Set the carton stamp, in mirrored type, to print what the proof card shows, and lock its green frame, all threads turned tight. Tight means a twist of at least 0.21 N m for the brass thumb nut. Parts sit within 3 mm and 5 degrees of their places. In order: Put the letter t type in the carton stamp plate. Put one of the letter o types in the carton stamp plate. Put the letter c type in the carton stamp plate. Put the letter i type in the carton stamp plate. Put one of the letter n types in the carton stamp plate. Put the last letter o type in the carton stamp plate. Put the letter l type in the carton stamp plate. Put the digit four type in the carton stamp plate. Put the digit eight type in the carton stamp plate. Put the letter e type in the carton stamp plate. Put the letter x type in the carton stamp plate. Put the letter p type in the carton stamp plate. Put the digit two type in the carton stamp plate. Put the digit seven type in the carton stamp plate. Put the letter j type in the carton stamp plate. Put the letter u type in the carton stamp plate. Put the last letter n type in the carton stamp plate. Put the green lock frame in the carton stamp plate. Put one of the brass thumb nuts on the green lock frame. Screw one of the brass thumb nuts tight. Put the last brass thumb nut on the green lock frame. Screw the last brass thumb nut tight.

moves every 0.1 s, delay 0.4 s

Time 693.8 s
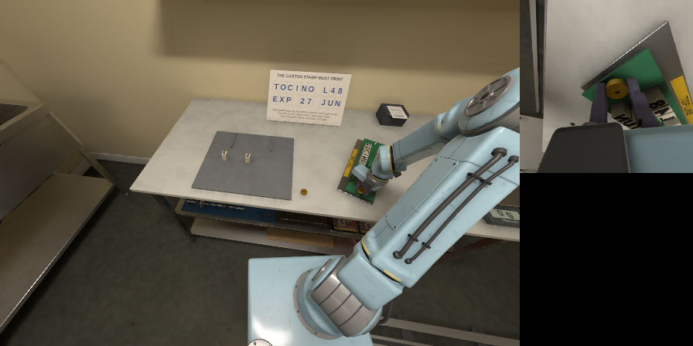C550 R602653349500600500449500586027e589534306

R494501500500558500500e477498514
R495501501500558500500e480499513
R496501502500559501500e481500513
R497501503500559501500e480502513
R498501503499558500500
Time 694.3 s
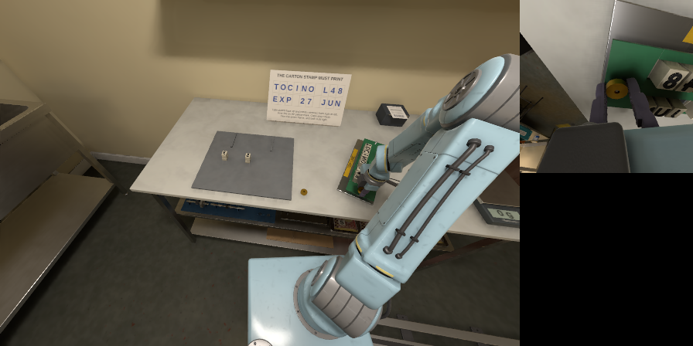C550 R599653349500600500546500589027e578532311

R499501503499559500500
R500501504499558501500
R502501504499558501500
R503501505500558501500
R504501504500558500507
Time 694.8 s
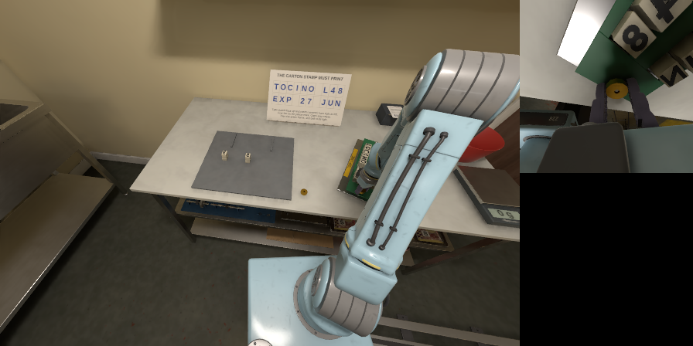C550 R597653352501600501600499499027e567533318

R506501503500558500500
R507501502500558500500
R508501501500558500500
R508501499500557500500
R508501497500558500500
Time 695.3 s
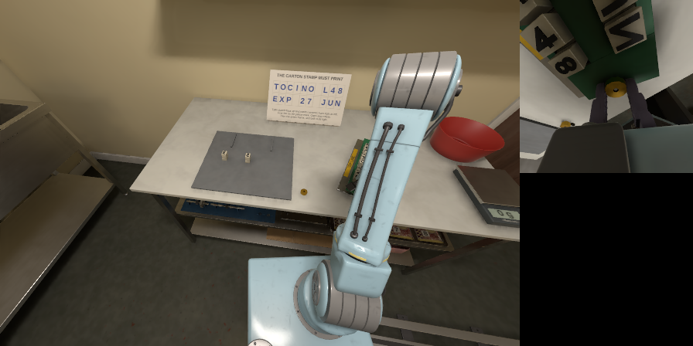C550 R598653354500600500555500416025e557537326

R508501496500554500500
R506501496500534500500
R503501496500512500500
R502501497
hold
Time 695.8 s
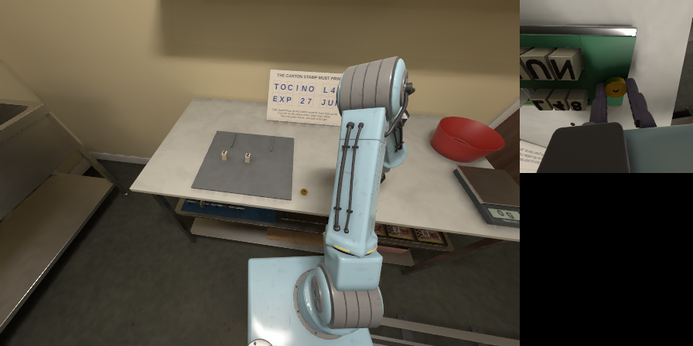C550 R601653355500600500451500413025e548544335

R502501498499499500513
R503500500e498503504
R502499502500496500500
R497499505500475500500
R494499504500454500500
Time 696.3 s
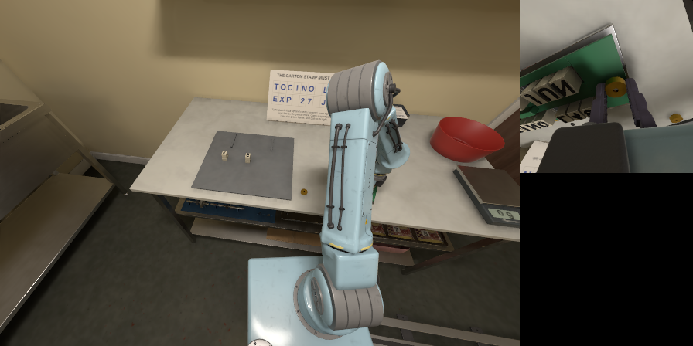C550 R602653355500600501434500425026e547544336

R492499502500444499500
R491500500500442499500
R491500498500442500500
R492500496500443500500
R493500495500443500500
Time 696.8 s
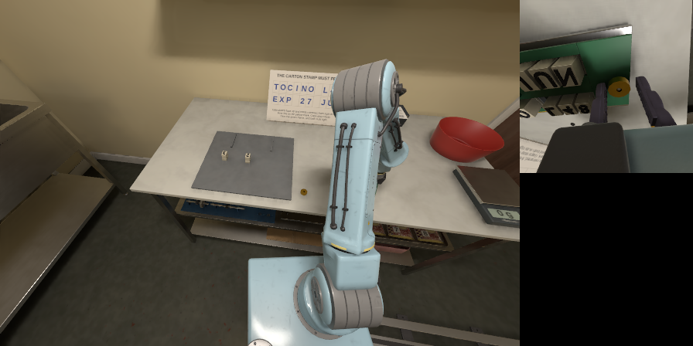C550 R601653356500600500475500403039e551541332

R494500494500443500500
R496500492500443500500
R498499491500443499500
R500500490500442499500
R501500491500444500500
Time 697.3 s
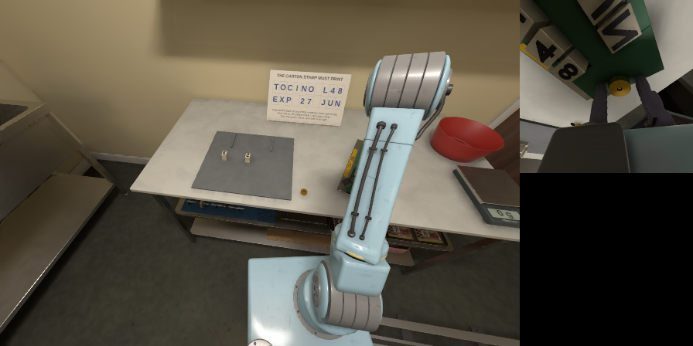C550 R596653355500600500576500435039e562535323

R503500492500444500500
R505500493500443500500
R507500494500443500500e518499488
R508500495500442500500
R508500497500442500500
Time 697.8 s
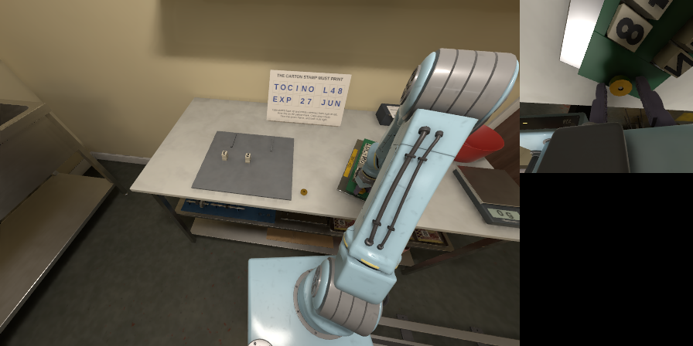C550 R596653350500600500593500538039e572532314

R509500499500444500500
R509500501500443500500
R507500503500447500500
R503501504500468500500
R500501505500490500486
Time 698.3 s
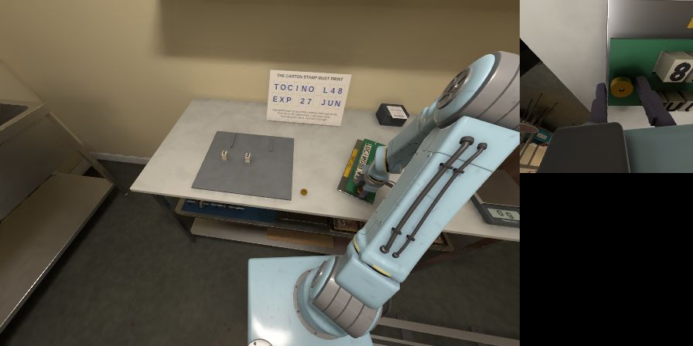C550 R600653347500600500497500600039e583533308

R499501503
hold
hold
R499501499500504500494
R497501498500524500500
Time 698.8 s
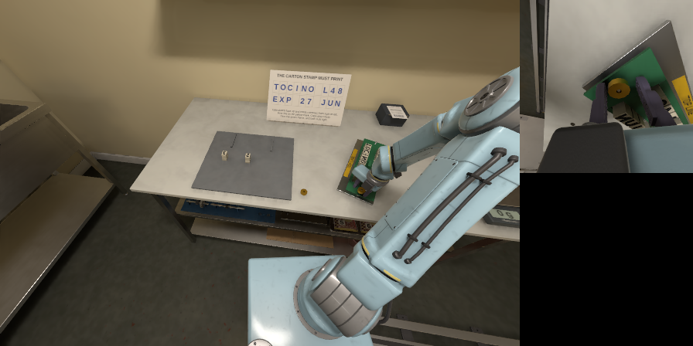C550 R602653349501600500448501586037e589534306

R495501497500546501500
R494501498500556501500
R494501499500558500500
R494501500500559500500
R494501501500558500500e477499514
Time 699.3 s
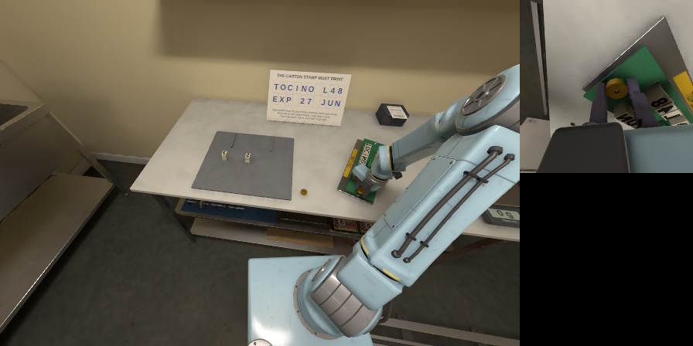C550 R601653349500600500472500596027e586533308

R495501502499559500500e476500516
R496501503499559501500e478502515
R497501504500559501500e480503514
R498501504499559500500
R500501504499559501500
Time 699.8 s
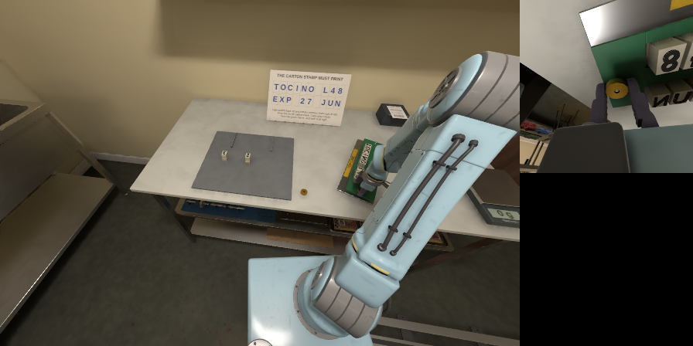C550 R598653350500600501572499570027e574532314

R501501505500559501500
R502501505500559501500
R504501504499559500500
R505501504500558500500
R506501503500559500507
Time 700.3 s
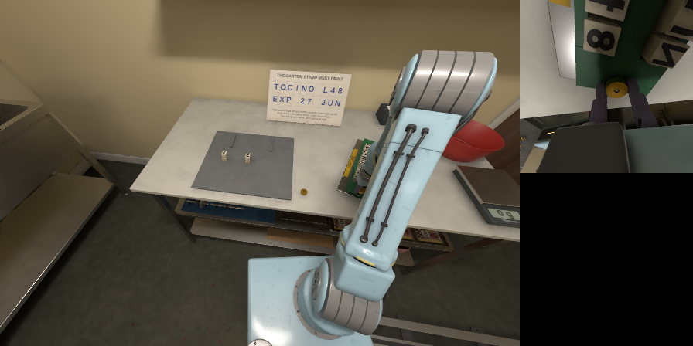C550 R597653353500600501591500458026e563534322

R507501502500558500500
R507501500500559500500
R507501499500558500500
R507501497500554500500
R505501497500534500500
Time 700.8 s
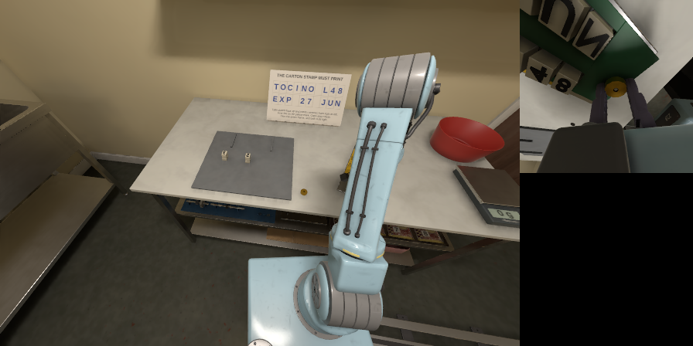C550 R599653355500600500513500401025e553539330

R502501498500513500500
hold
hold
R502500501500500500513
R503500503500496500500
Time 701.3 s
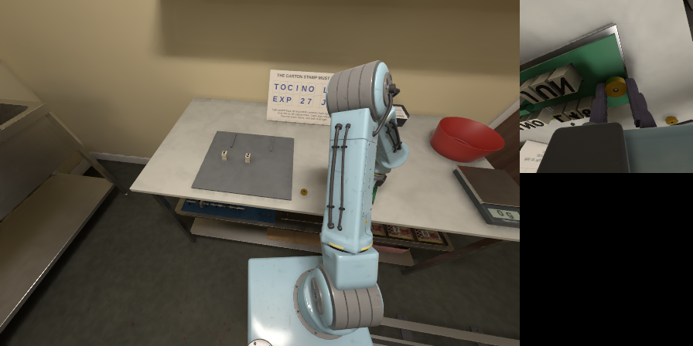C550 R602653355500600500435500424026e547545336

R499499504500475500500
R494499503500454500500e511489488
R492499502500444500500e513486485
R491500500500442500500e516486484
R492499498500443500500
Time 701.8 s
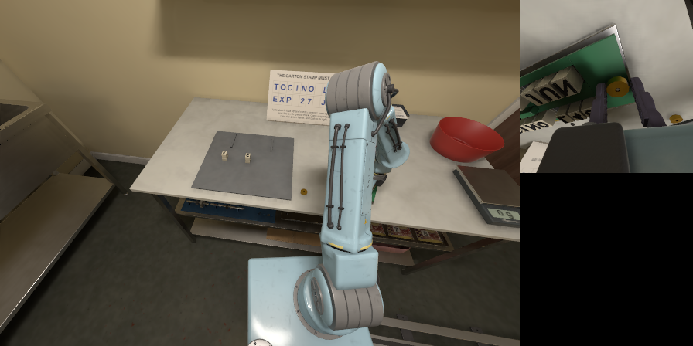C550 R602653356500600500440500420039e548544335

R492499496500443500500
R493500495500443500500
R494500493500444500500
R496500492500444500500
R498500491501443500500
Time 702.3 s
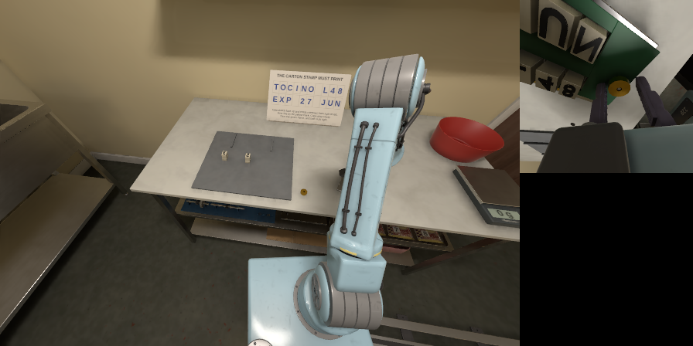C550 R598653356500600500541500409039e557537327

R500500491500443500500
R501500491500444499500
R503500492500443500500
R505500492500442500500
R507500494500443500500
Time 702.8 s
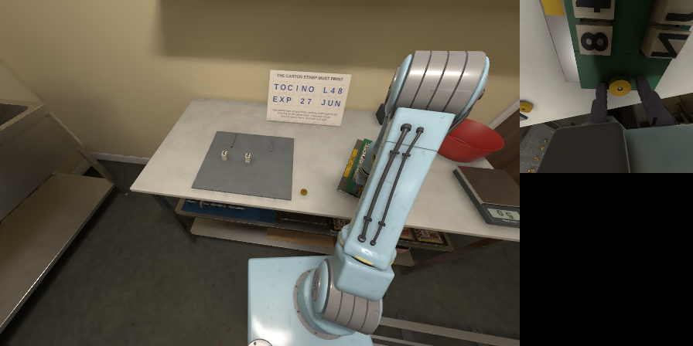C550 R596653351500600500600500506039e568533318

R507500495500443500500e519500488
R509500497500443500500e519501489
R509500499500443500500e520503488
R509500501500443500500e521504488
R507500503500447500500e520504490
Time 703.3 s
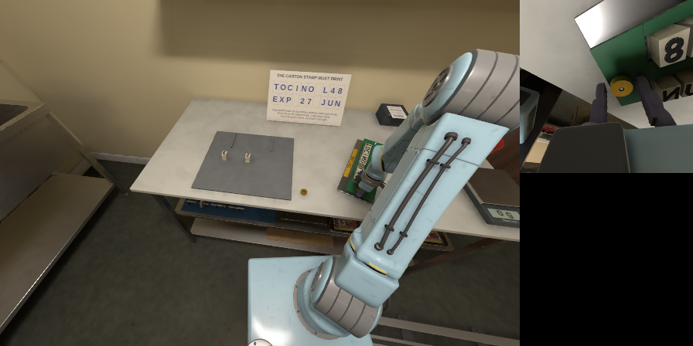C550 R599653347500600500541500591039e579532311

R503501505500467500500e512504496
R500502505500489501486e504503501
Re500501502
hold
hold
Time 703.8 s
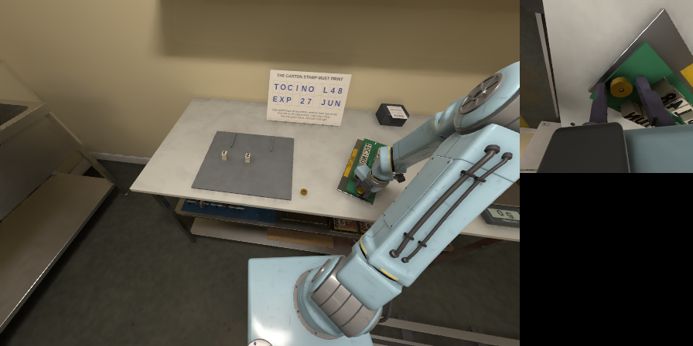C550 R602653348501600500452501588039e588534306

R500500499500501500494
hold
R499500499500505500500
R497500498500525500500
R495500497500546500500
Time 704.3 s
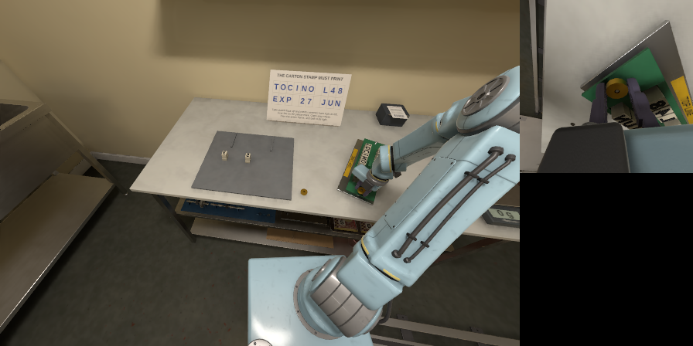C550 R602653349500600500448500585027e588534306

R494500498500556500500
R494500499500559500500
R494500500500558500500
R494500501500558500500
R495500502500559500500
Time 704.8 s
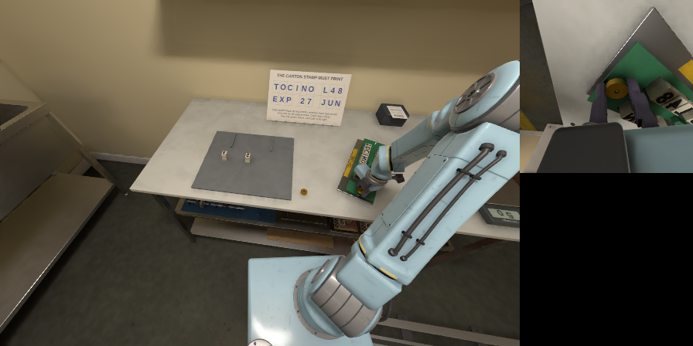C550 R601653349500600500493500600027e583533309

R496500503500558500500
R497500504499558501500
R499500504499558501500
R500501504499559500500
R501501504500559500500
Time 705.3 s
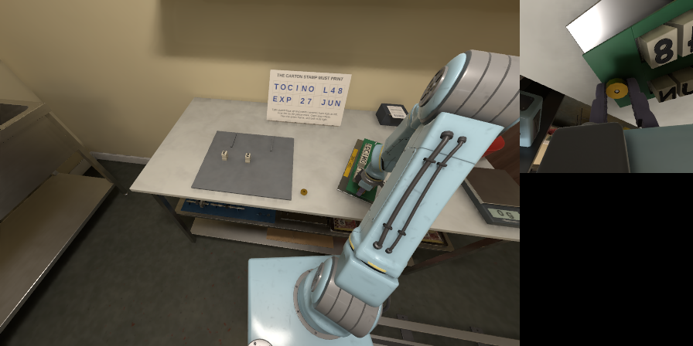C550 R597653350500600501586499552027e572533315

R502501504500559500500e478507517
R503501503499559501500e478509518
R504501502499559501500
R505501501500559501500
R505501500500559501500
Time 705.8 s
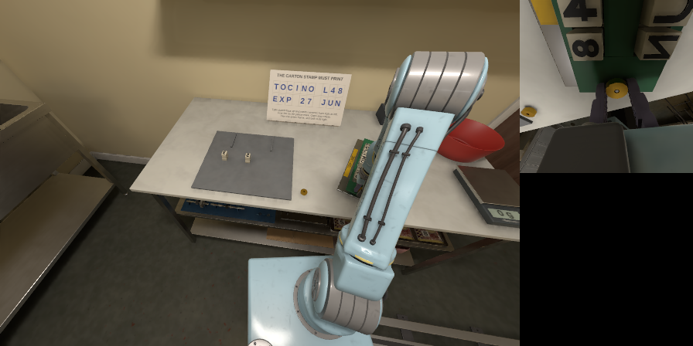C550 R597653354501600501585500448027e561535323

R505501499500558501500
R505501498500559500500
R504501497500554500500
R502500498500534500500
R500500499500512501500
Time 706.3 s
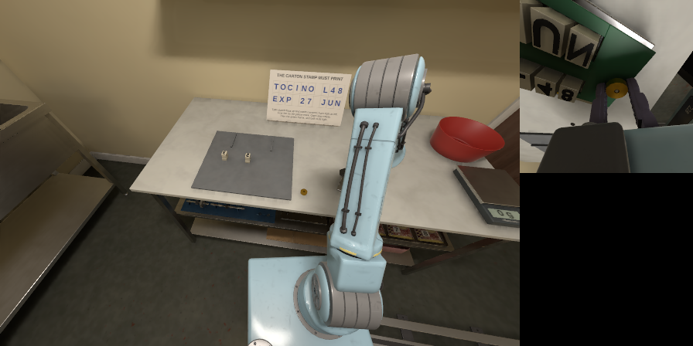C550 R600653355500600500492500400027e551541332

R499500499500503501500
hold
R499500500500500500511
R500500501
R502500503499496500500
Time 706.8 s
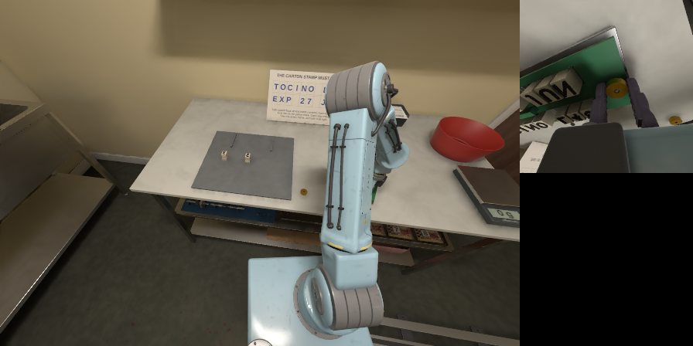C550 R602653355500600500434500424027e547545336

R500499503499476500500
R495499503500454500500
R491499502501444501500e515486485
R491500501500443500500e515487485
R491500498500442500500e516487484
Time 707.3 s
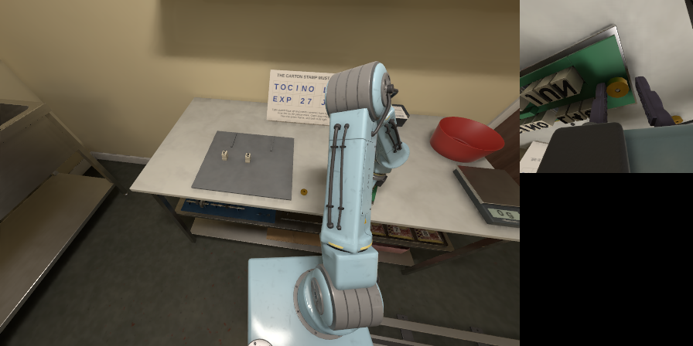C550 R603653356501600500440500420038e548544336

R492499496500443500500e516488483
R493500495500443500500
R494500493500443500500
R495499491500442499500
R497499491500443499500
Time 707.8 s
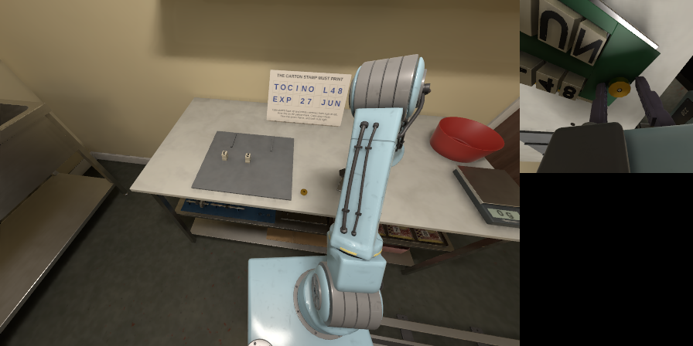C550 R598653356500600500541500409038e557537327

R499500491500443500500
R502500492500443500500
R503500492500443500500
R505500492500443500500
R507500494500444500500
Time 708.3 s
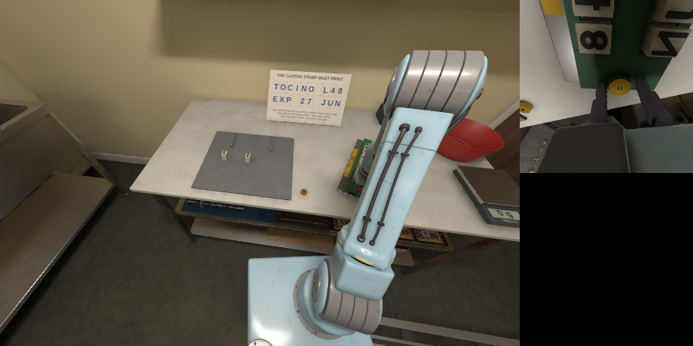C550 R596653351500600500600500495038e568533318

R508500496500442500500
R508500498500443500500
R509500499500443500500e519502489
R508500500500444500500e519503491
R507500502500447500500e519504491
